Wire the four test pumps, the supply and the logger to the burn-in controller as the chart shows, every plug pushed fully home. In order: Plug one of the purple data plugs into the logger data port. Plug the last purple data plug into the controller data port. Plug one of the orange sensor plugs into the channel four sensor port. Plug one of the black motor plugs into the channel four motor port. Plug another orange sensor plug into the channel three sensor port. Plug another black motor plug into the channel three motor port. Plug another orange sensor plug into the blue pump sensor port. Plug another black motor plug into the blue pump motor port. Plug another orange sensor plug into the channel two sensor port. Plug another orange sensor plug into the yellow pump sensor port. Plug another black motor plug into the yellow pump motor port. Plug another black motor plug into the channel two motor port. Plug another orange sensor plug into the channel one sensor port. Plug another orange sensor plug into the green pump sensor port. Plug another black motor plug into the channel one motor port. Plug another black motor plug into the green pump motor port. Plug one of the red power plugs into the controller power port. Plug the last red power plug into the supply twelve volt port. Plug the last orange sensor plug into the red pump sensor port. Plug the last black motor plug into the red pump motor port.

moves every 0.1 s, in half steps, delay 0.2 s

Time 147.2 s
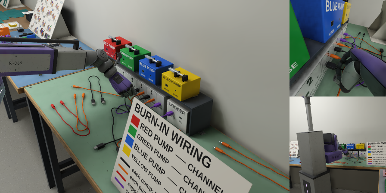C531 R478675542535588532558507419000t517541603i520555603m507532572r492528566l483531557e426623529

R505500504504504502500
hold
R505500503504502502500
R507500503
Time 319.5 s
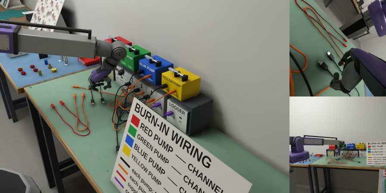C531 R441673551503596529404511473009t517528604i518568605m506536587r491532578l482532570e440616542

hold
R500518491501498503500
R502540486499496506500
R503554484498496508500
R503554488497498505500
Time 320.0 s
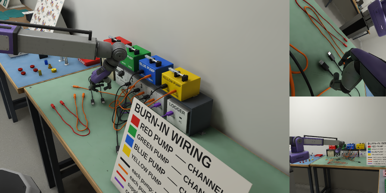C531 R441676550501596530404510472009t517528604i518568605m506536587r491532578l482532570e441618542

R500546491
R500534496
R499518497500500500500
Rt500501500i500499501
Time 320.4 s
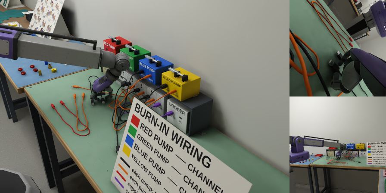C531 R441686548498596528405506471009t517528604i518567605m506536587r491532578l482532570e444628541

R501508498t500504500i500497501
Rt500504500
Rt500504500i500497501
Ri500497501
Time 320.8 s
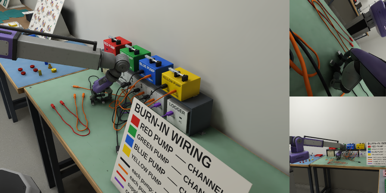C531 R441687548497596528404506471006t517530604i518566603m506536587r491532578l482532570e444630541

Rt500502500
Rt500502500i500497501
Rt500502500i500497501
Rt500503500
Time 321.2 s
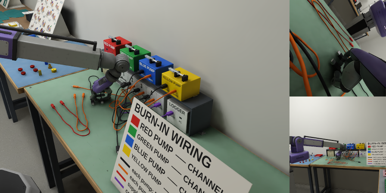C531 R441687548497596528404506471002t517534604i518564603m506536587r491532578l482532570e444630541

Rt500498500i500497501
Rt501502498i500497500m500500499r500499499
Rt501507495i501493497m501498496r500499496l501500497
Rt502511493i502489495l501499496
Rt502509495i502490496m500498496r500499496
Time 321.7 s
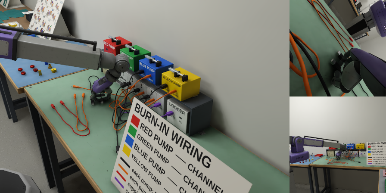C531 R441687548497596528404506471001t517534604i518564603m506536587r491532578l482532570e444630541

Rt501510495m500498496r500499496l501499496
Ri501491498m500498496r500499496l501500496
Rm500499496r500499496l501500496
Rt502510495m500499496r500499496l501500496
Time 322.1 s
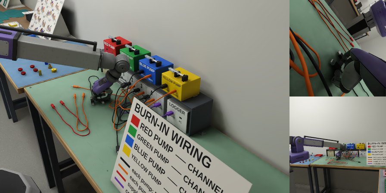C531 R441687548498596528404506471000t517536603i519562602m507533581r492530573l483531564e444630541

Rm500499496r500499496l501500496
Rm500499496r500499496
R499496497t502512493i502490496m500500496r500499496l500500498
R496480494r500500496
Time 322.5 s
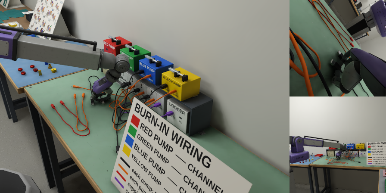C531 R441687548498596528404506471000t517536603i519562602m507532577r492529569l484531559e444630541

R485470480498498499500t502514492i502488494m500500497
R469470462496496498500t502511494i501492496m500500497r500500497
R459478446493494497500t501507497i501495499r500500497
R459486437493494497500m500501498
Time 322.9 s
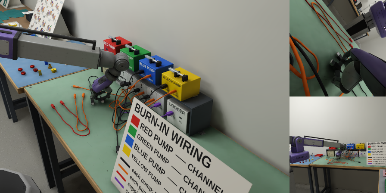C531 R440684546498596528405506471000t517536604i519561603m507532572r492529566l483531557e443627540

R468490432493494497500t501507496i501494498
R479496426495494497500i501494497
R492498426496494498500
R502502424498492499500
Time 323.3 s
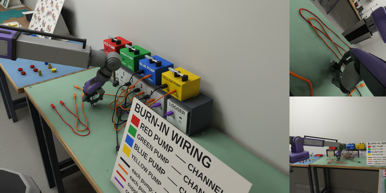C531 R433681534499597524406507467000t517536604i519562604m507532569r492528565l483531556e434624532

R509504423500492500500
R515506425500492500500i501494497
R519506430500492500500
R527506437500492500500
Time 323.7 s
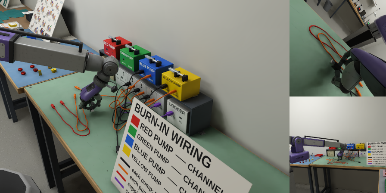C531 R433682518498597523408507462000t517535604i519562604m507532569r492528564l483531556e434624518

R532508444500492500500
R537508449500492500500
R534510454500494500500
R530510459502496501500
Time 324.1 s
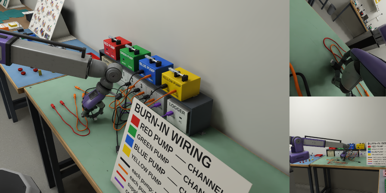C531 R438683507497597523410507457000t517535604i519562604m507532569r492528564l483531556e439625511

R522512466501496503500
R517512473501498503500
R508510482t501503499i501497499r500500499
R504504491t501500500i500500499r500500501l501500500
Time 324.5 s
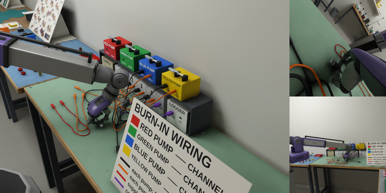C531 R445686499495597524411507454000t517535604i519562604m507532569r492528564l483531556e446628504

Rt500499500i500501501r499500500l500500499
Ri500501501r500500499l499500500
R498502499t500499500i500502501r500500499l500500501
Rl500500501
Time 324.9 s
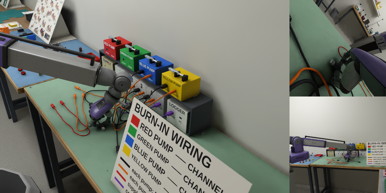C531 R446687496494597524412506454000t517534604i519562603m507532569r492528565l483531556e448629502

Rt500496500i499506502
Rt500495499i499507502
Ri499508502
Rt500499500i499507503
Ri499507503
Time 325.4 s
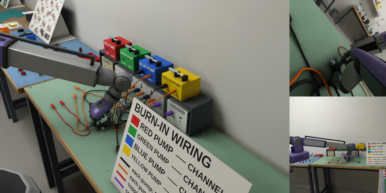C531 R446687496494597524412506454004t517529604i519564603m507532569r492528565l483531556e448629502

Rt500501500
Ri499507504
hold
Ri498507504
R496500500i498507504
R493482501
R488462501501498498500t500501500
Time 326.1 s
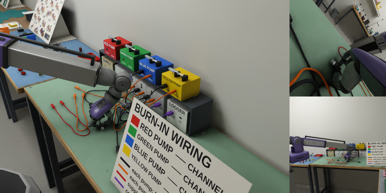C531 R446687496494597524412506454005t517530604i518566604m507532569r492528565l483531556e448629502

R471446495501492494500t500499500i500500501m500500504r500500503l500500502
R451444491499486488500i501496498m499504517r499503513l500502514
R436460481497478483500t500501500
R432480475495472482500t500506498i501493496m500502508r499502505l500501508
